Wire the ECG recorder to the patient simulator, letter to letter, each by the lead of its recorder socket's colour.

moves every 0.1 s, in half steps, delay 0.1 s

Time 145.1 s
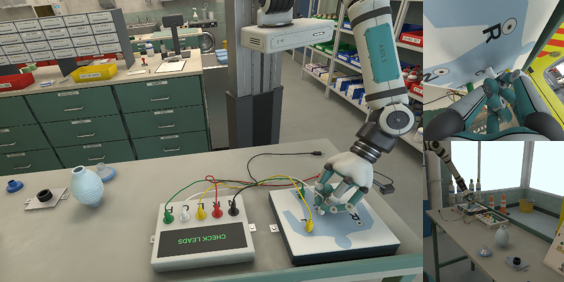C533 R557619354442577474429436470023t500532590i508506638m496489625r508486607l494506637e580491432

R497488504
R499492504i486497491l513498492
Ri486500490l513501490
R501496504
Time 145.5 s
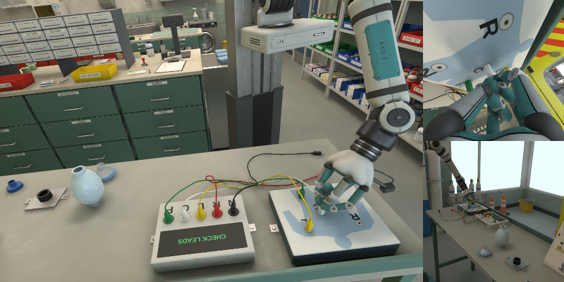C533 R557617354442577474429436469024t500532590i508501640m497489625r508486607l493501639e580489433

Rl513502490
Ri506498501l492497503
Ri508497500l492497500
Ri508497500l492497500
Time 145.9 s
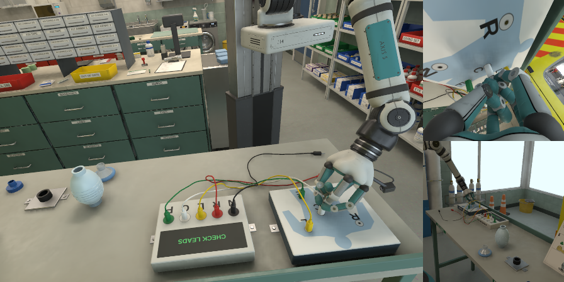C533 R557617354442577474429436469023t500532590i510501640m497489625r508486607l491500640e580489433

Ri508497500l492497500
Ri509496504l490496505
Ri504496505l495497505
Ri499497503l500498503
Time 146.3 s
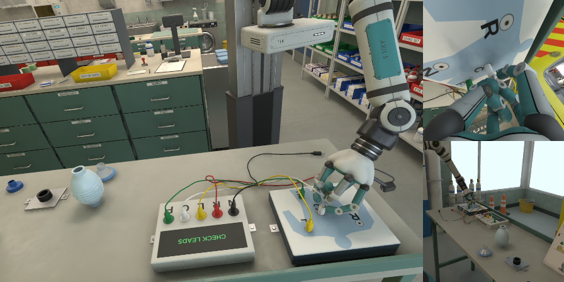C533 R557617354442577474429436469024t500532590i520497642m497489625r508486607l481496642e580489433

Ri498498503l501499503
Ri499499502l501499502
Rl500499502
Ri500500501
hold
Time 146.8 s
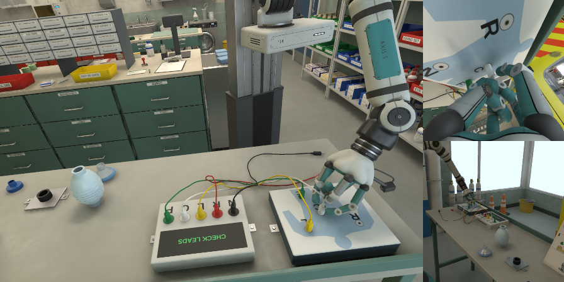C533 R557617354442577474429436469024t500532590i520494647m497489625r508486607l481494646e580489433

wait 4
R500500502
hold
hold
hold
R504478503504504490500
R507458505510510479500
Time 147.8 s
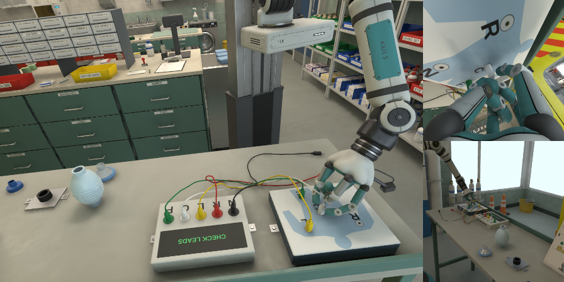C533 R557617354442577474429436469023t500532590i520494647m497489625r508486607l481494646e580489433

R512442512511512471500
R516438525512512467500
R517440541512514465500
R517448556512514464500
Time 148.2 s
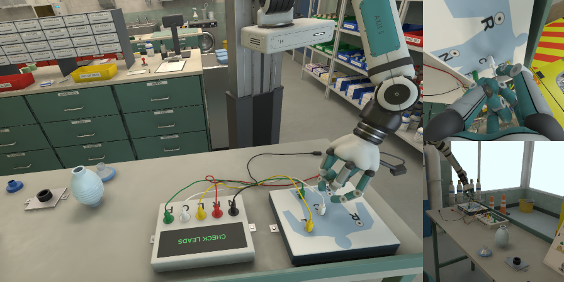C533 R560607357456588484417453471024t500532590i520494647m497489625r508486607l481494646e576477436

R517464568510514463500
R514480575510514463500
R511494581510514463500
R508504585508514463500
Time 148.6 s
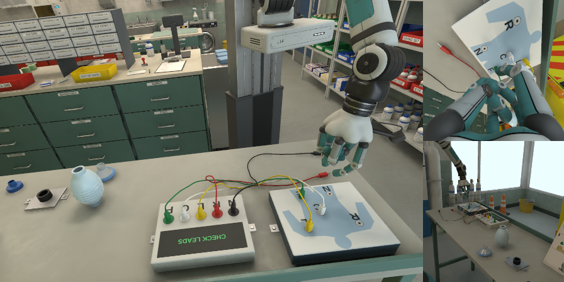C533 R565599371479598495405479478023t500532590i520494647m497489625r508486607l481494646e570462442

R506512584508514463500
R504516584506514463500
R504520584504514462500
R502524584504514462500
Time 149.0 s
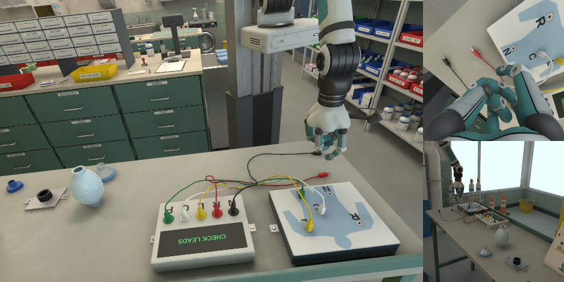C533 R568602391510600500401510489024t500532590i520494647m497489625r508486607l481494646e561454447

R502526582504514462500
R505528580502514464500
R507530580502512464500
R507532580500512462500
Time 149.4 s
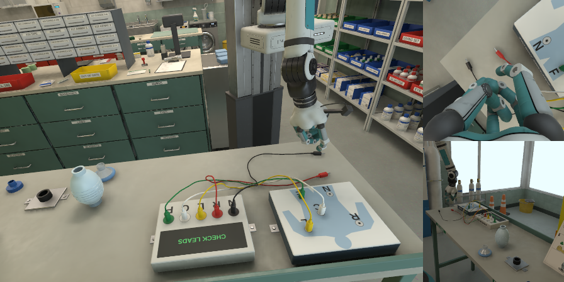C533 R569608408536593500407536500023t500532590i520494647m497489625r508486607l481494646e551456447

R507536576498514461500
R508540572498514463500
R510544561496514465500
R512544547494514464500
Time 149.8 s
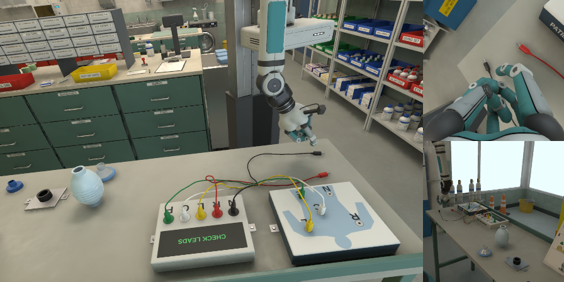C533 R572615422557582496418557507023t500532590i520494647m497489625r508486607l481494646e541463444

R509540528495512469500
R506534513496508475500
R505520507496504485500
R501506504499502494500
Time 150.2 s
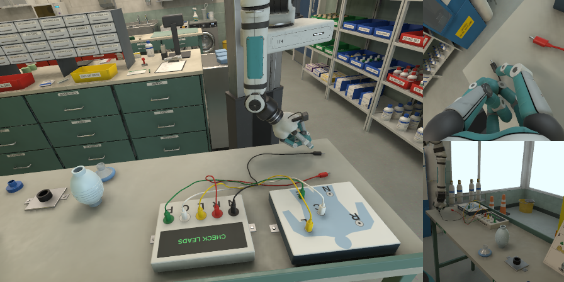C533 R574624428575565487436576512024t500532591i520494647m497489625r508486607l481494646e529482439

R502498502
hold
hold
hold
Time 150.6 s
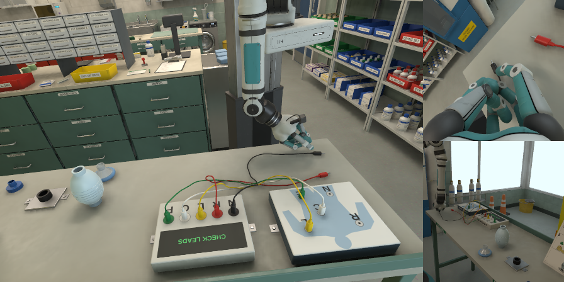C533 R575624428575564486437577512023t500532590i520494647m497489625r508486607l481494646e528482439

R512510500
R523522498
R529530497
R527532496
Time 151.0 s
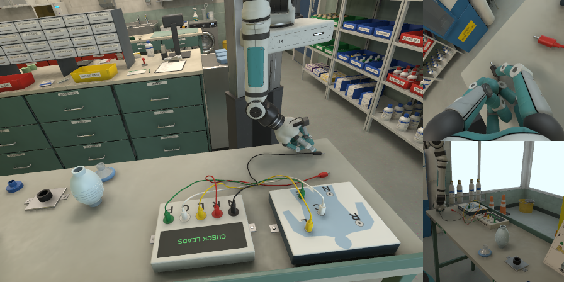C533 R579628428575564487437577512024t500532591i520494647m497489625r508486607l481494646e532486437

R519528497500498500500
R510520500
hold
R500502502
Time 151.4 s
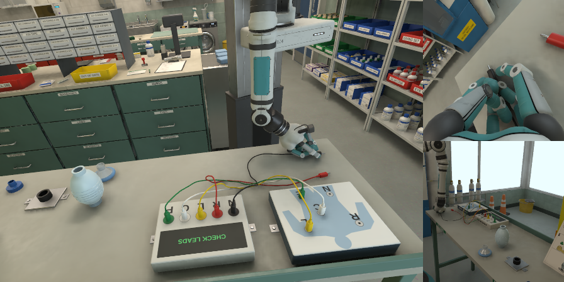C533 R582633427576564488437577511023t500532590i520494647m497489625r508486607l481494646e534490435

hold
hold
Ri492502500l508503500
Ri484505491l517506490
Ri501500500l517506490
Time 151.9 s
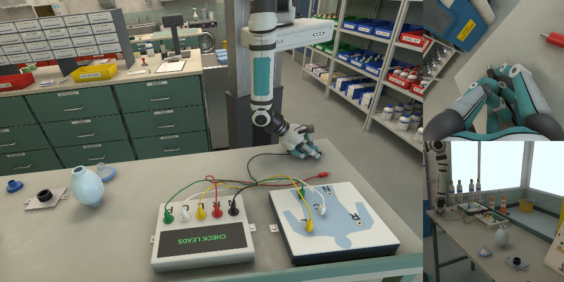C533 R581633427576564487437577511024t500532591i517494647m497489625r508486607l484494647e534491435

Ri487505494l511504496
Ri484505489l516504489
Ri483505489l516504488
hold
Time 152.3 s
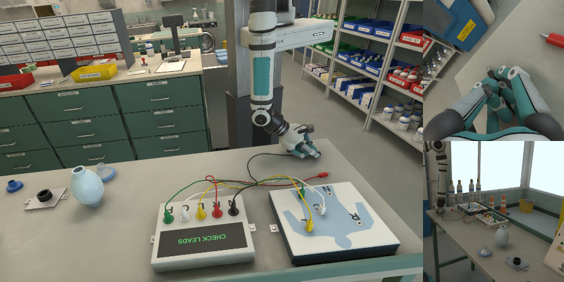C533 R581633427576564487437577511023t500532590i514497645m497489625r508486607l491498643e534491435

Ri485503490l516503489
Rm492495488
hold
hold
R500474502500498512500m492495487
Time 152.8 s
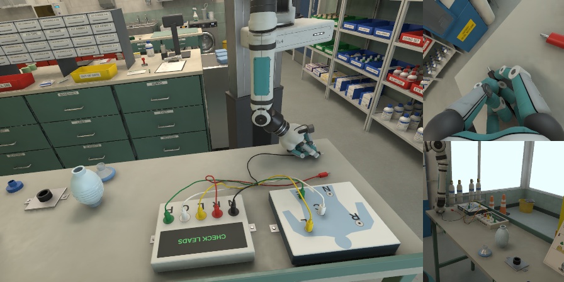C533 R581633427576564487437577511024t500532591i514497644m497489625r508486607l491499642e534491435

R502444502502494523500
R504420501503492529500
R504408501505492533500
R502400500505492533500
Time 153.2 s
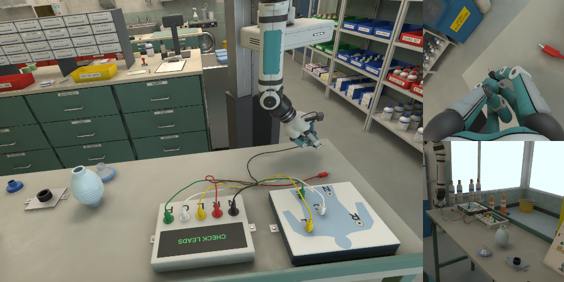C533 R581621427564576491424565510023t500532589i514498644m497489625r508486607l491500642e541475438

R500398498503492533500
R498400498501492531500
R497406495501492531500
R493414493503492529500
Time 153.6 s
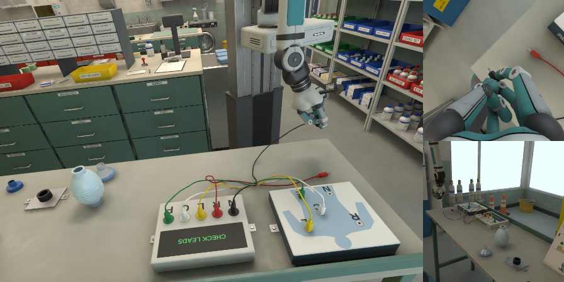C533 R580597426541591496409542505024t500532590i514498644m497489624r508486607l491500642e557443458

R481428483503492529500
R468440472501492529500
R468460448501492531500
R473482420501492533500
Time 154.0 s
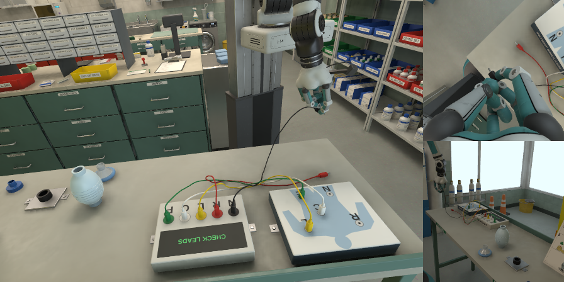C533 R576585422524597498403524500023t500532589i514498644m497489624r508486607l491500642e561435469

R482496404500492535500
R489498395498492536500
R496500394496490538500
R497506396496490538500
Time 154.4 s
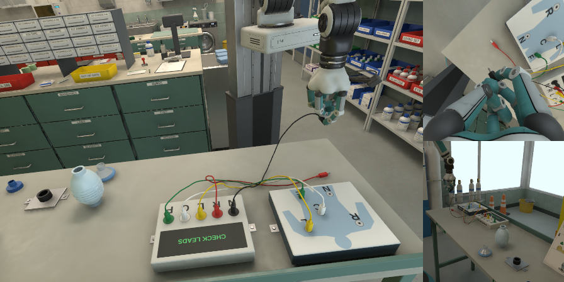C533 R572584397495600498400495493024t500532590i514498644m497489624r508486607l491500642e568441461

R499520400496490538500
R498536406494490537500
R499560421494490537500
R500582439492490537500
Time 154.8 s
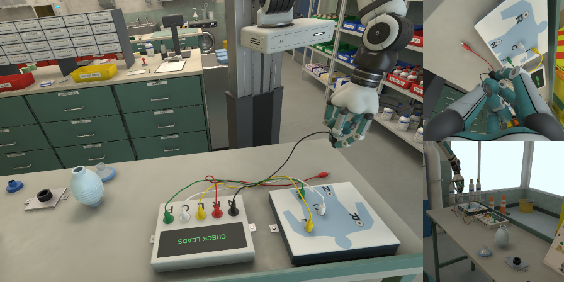C533 R571590378471596494405471487024t500532590i514498644m497489624r508486607l491500642e574452451

R502590462492490535500
R503586482492490535500
R501574496492490533500
R501558504491492529500
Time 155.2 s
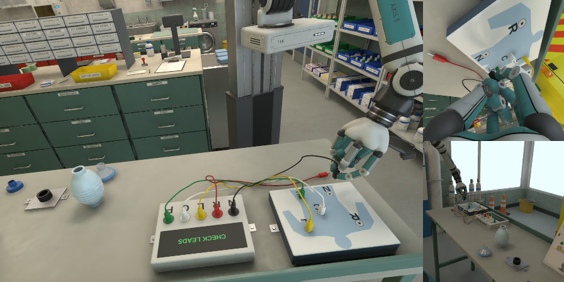C533 R571607370448584487417446483024t500532590i514498644m497489624r508486607l491500642e584472440

R501536506493494519500
hold
R496502501500500502500
R496500501
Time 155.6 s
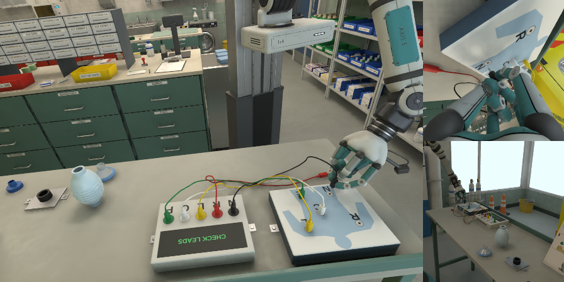C533 R571614370439577482425437483024t500532591i514498644m497489624r508486607l491500642e590482437

hold
R498500502498496498500
R495504503495494495500
R493506503491494492500
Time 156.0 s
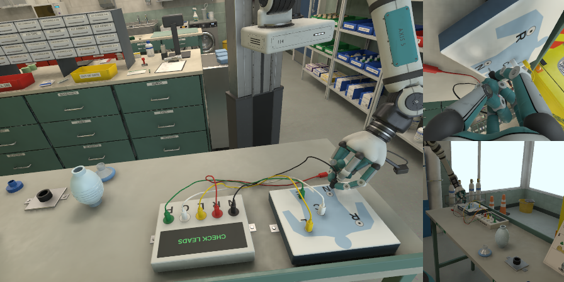C533 R571614370440578481425437482024t500532590i514498644m497489624r508486607l491500642e589482437

R493508503491492492500
R495510503493494495500
R497512504
R500516502500498498500
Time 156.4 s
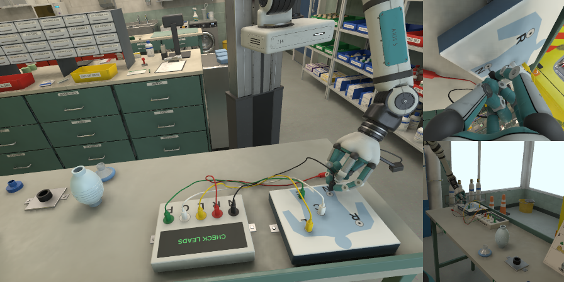C533 R570617370444579474423439482024t500532590i514498644m497489624r508486607l491500642e588480438

R500516500
R498512502500500500500
R497506504
hold
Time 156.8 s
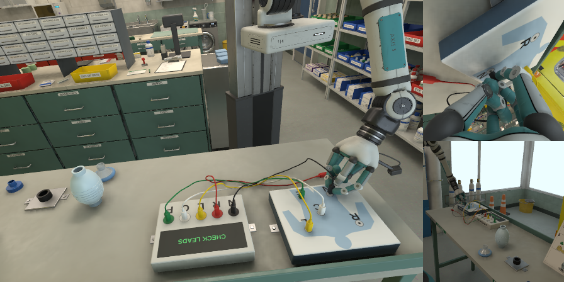C533 R570619370444579474423439482023t500532589i515500644m497489624r508486607l492502642e588482437

hold
R498502502
R498506502
R500510502
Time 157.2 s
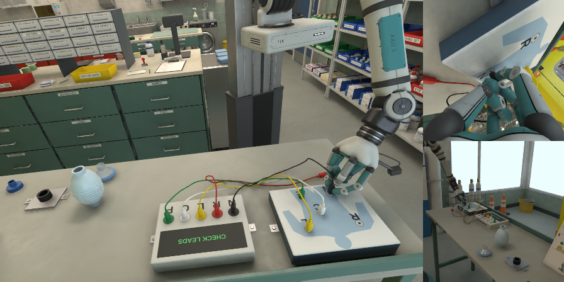C533 R570620370444579474423439482024t500532590i515500644m497489624r508486607l492502641e588483437

R499512504
R497514504
R497516504
R497514504
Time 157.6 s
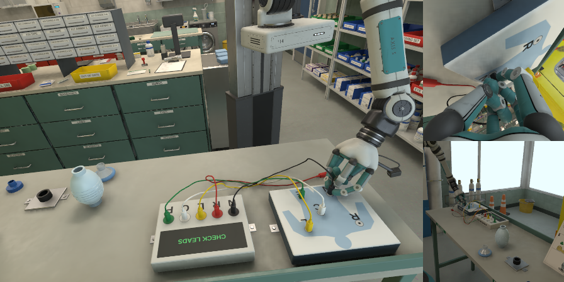C533 R571621370444579474423439482023t500532589i515502643m497489624r508486607l492504641e589484436

R497510504
hold
hold
R494500501
R494492499
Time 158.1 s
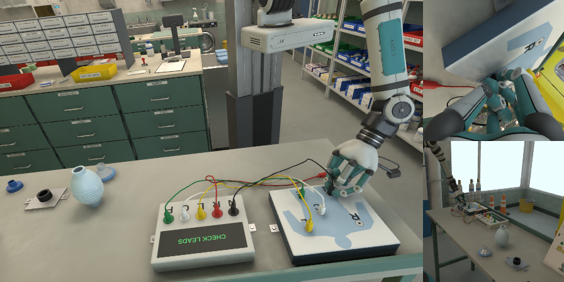C533 R571622370444579473423439482024t500532590i515503643m497489624r508486607l492505640e589485436

hold
R496496501
hold
hold
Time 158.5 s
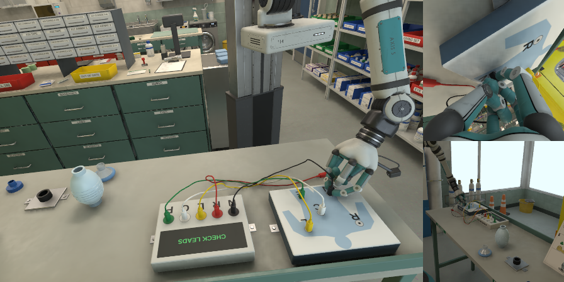C533 R570621370444579474423439482023t500532589i515500644m497489624r508486607l492502642e589484436

Ri502498498l497498499
Ri508497499l492498500
Rl492498500
Ri508498499l492498500
Ri505499500l491497500
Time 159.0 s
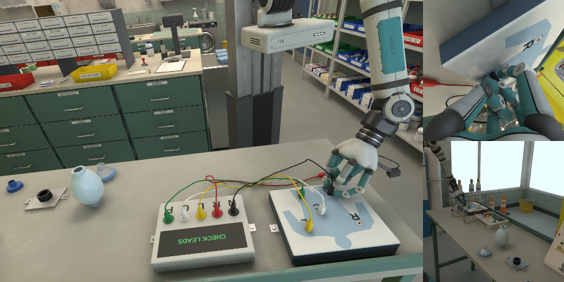C533 R570621370444579474423439482024t500532590i522497642m497489624r508486607l484500641e588484436

Ri500499502l494496502
Ri496499502l498496504
Ri494498502l503497503
Ri496498502l503498502
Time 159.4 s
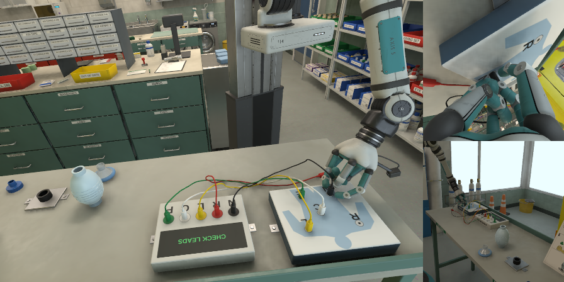C533 R570621370444579474423439482023t500532589i521496644m497489624r508486607l479495644e588484436

Ri499498502l501498502
Rl502498502
Rl502497502
R500496500500500498500l502496502
R502482500504500488500l499495503
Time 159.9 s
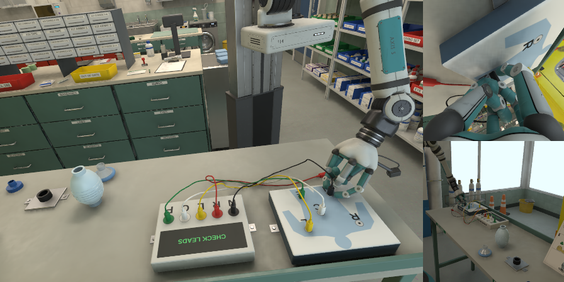C533 R570621370444579474423439482024t500532590i520494646m497489624r508486607l483495646e589484436

R506464503506502479500l496494503
R510444504509504469500l496499500
R512434502512504464500l498502499
R513426496513502462500l500503498
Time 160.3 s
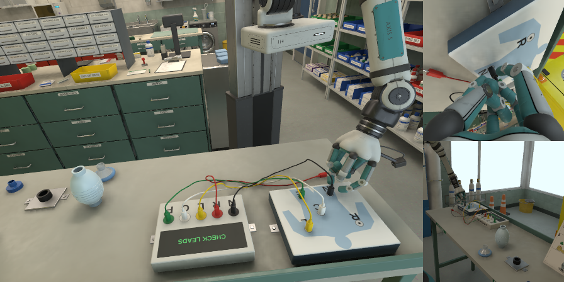C533 R573613371459589479413455480023t500532589i520494646m497489624r508486607l480491648e582471440

R512426490513502462500l501502499
R509434473513502462500
R500450464513502462500l500501500
R485472495513502462500
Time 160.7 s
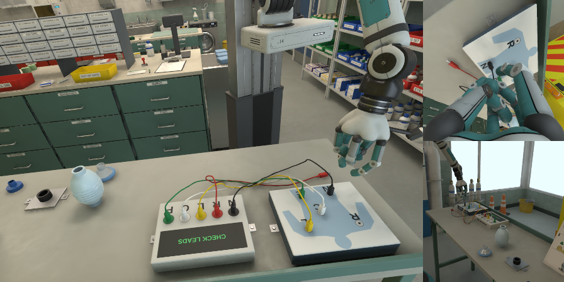C533 R576600368481597487405479479024t500532590i520494646m497489624r508486607l481493647e575462443

R471490542511502461500
R468500570511500461500
R471502576511500461500
R475510577513500462500
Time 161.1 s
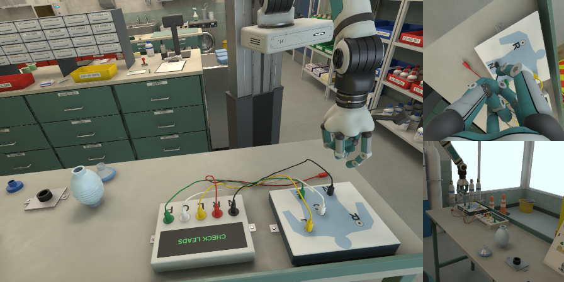C533 R572597376513599496403512479024t500532590i520494646m497489624r508486607l481494647e561457445

R477518575513500462500
R479536565513500462500
R481552554511500461500
R485566538510500463500
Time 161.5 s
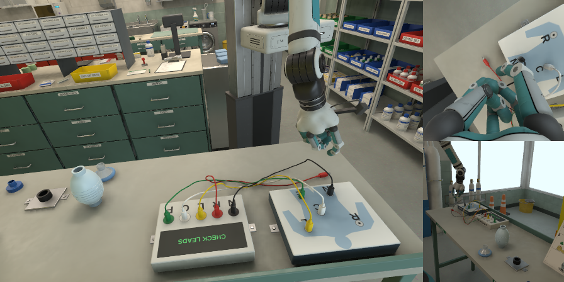C533 R568603391540592504410540482024t500532590i520494646m497489624r508486607l481494647e549462443

R490574525510498463500
R497572516511498461500
R504564511508500463500
R507550507508500467500
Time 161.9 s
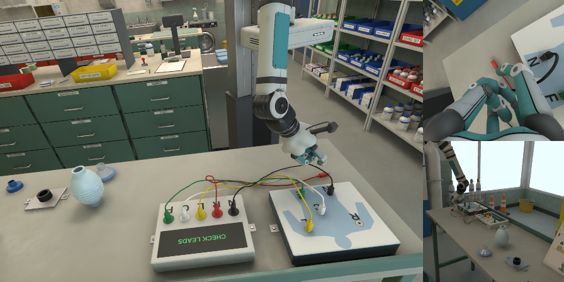C533 R567617396564576511425565486024t500532591i520494646m497489624r508486607l481494647e539483435

R507536505507500473500
R504518503503500484500
hold
hold
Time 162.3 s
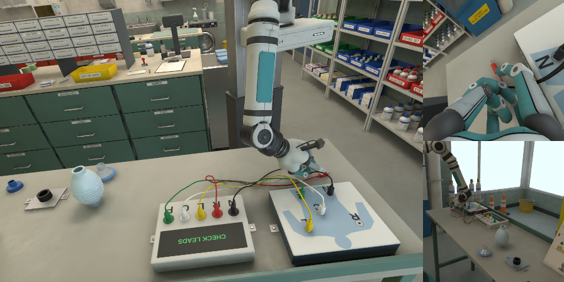C533 R568624396575564514437577488024t500532590i520494646m497489624r508486607l481494647e535494434

R502498502
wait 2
R502498502
hold
R502498502
hold
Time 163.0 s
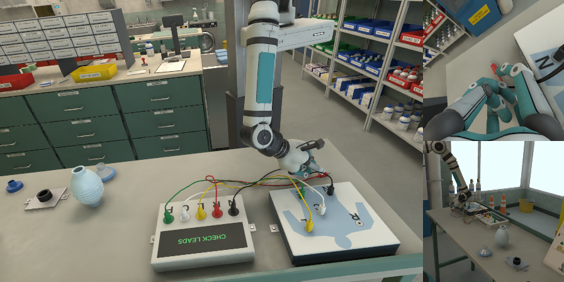C533 R569624396575564514437577488024t500532589i520494646m497489624r508486607l481494647e536494434

hold
R512510502500498500500
R524522504500496500500
R529530507500496500500
R527532507500496500500
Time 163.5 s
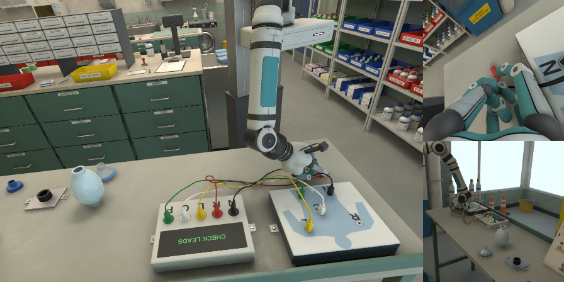C533 R573628397575564516437577487024t500532590i520494646m497489624r508486607l481494647e538497432

R518528503500494500500
R510522504
R504510503
hold
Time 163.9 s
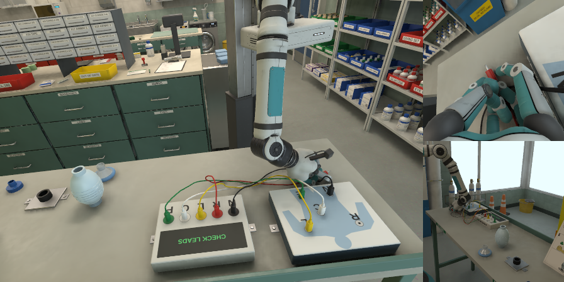C533 R575633397575564518438577485024t500532589i520494646m497489624r508486607l481494647e540502431

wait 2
Ri497501500l502501500
Ri489503497l513504495
Ri483505490l517505490
Ri484505490l499500500
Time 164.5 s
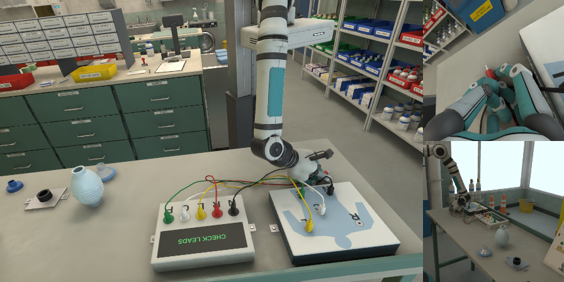C533 R575633397575564518437577485024t500532590i514495645m497489624r508486607l486495645e540502431

Ri484505489l512504495
Ri484504489l516504489
Ri484503488
Ri484501488
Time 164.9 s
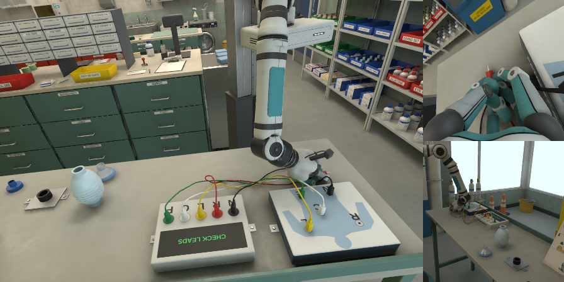C533 R575633397575564518438577485024t500532589i509499641m497489624r508486607l486496645e540502431

Ri483500488l516503489
hold
hold
R502476502496498512500
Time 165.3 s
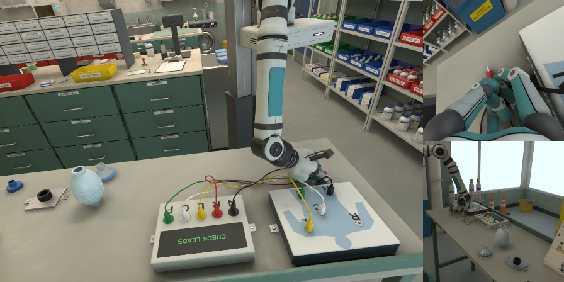C533 R575633397575564518437577485024t500532590i509499641m497489624r508486607l486497644e540502431

R502450500494496521500
R505426497493496529500
R503416494492496533500
R504406488492494535500
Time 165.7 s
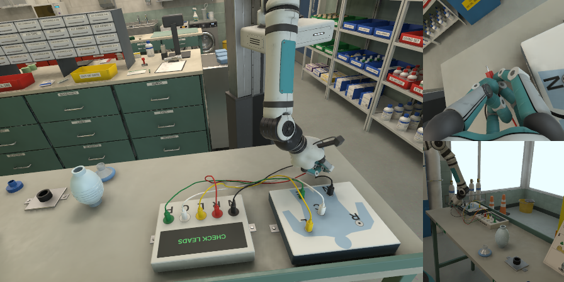C533 R575620396560579516424562480024t500532589i509499641m497489624r508486607l486498644e547481434

R505402483492494535500
R506402479490496535500
R506404475490496535500
R506410465490496535500
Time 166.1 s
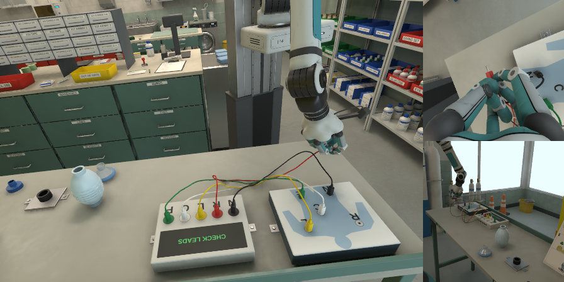C533 R576599391537592511412538474024t500532590i509499641m497489624r508486607l486498644e557459444

R506418452490496535500
R506432438490496535500
R506448426490496535500
R506466416490496537500
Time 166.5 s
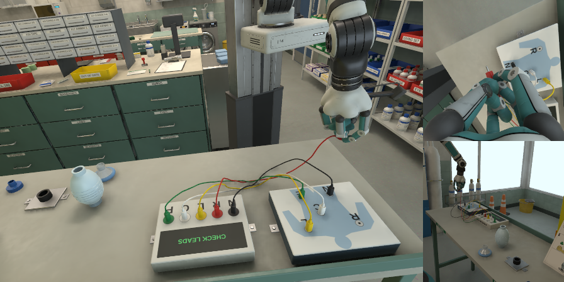C533 R576585378511599505406512469024t500532590i509499641m497489624r508486607l486498644e565453449

R507484412490496537500
R507502412488496535500
R506518416488496535500
R506540426488496535500
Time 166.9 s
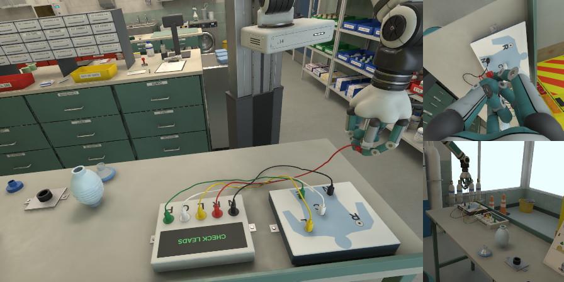C533 R577584360488599498407488466024t500532590i509499641m497489624r508486607l486498644e571459444

R506562438486496534500
R506578454486496534500
R505584470486496534500
R503582484486496534500
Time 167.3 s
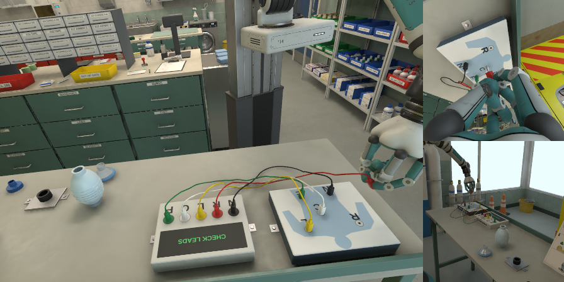C533 R578600346461591488415459466024t500532590i509499641m497489624r508486607l486498644e582483435

R503576492486496534500
R502562498487496530500
R502546502488496524500
R499524504493498515500
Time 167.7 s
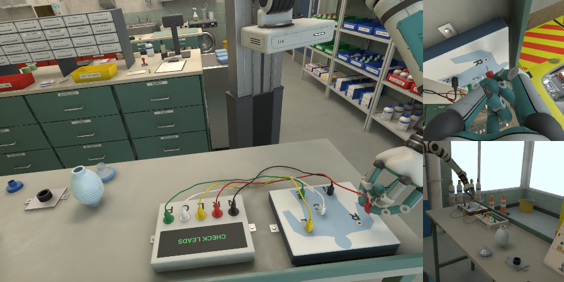C533 R579612344442579478427438469024t500532590i509499641m497489624r508486607l486498644e589498434

R497508504
hold
hold
hold
